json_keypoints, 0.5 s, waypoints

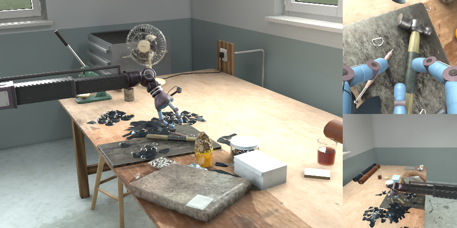R 1004 -170 835, 32 -56 -76, -82 -57 7, 39, tips 0 -28 146, 24 14 147, -24 14 147. Camera 206 -1915 1520, 38 87 -32, 91 -41 -3
{"arm": {"points": [965.4, -101.9, 926.3, 1028.5, -152.9, 833.1, 980.0, -186.5, 837.4], "thumb": [0.0, -27.7, 146.3], "index": [23.8, 13.6, 146.7], "middle": [-23.9, 13.9, 146.6]}}

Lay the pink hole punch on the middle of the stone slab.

{"arm": {"points": [982.9, -94.8, 921.5, 1040.4, -145.7, 824.6, 986.9, -171.8, 824.9], "thumb": [0.0, -28.5, 146.9], "index": [24.2, 13.8, 146.8], "middle": [-24.4, 13.8, 147.0]}}
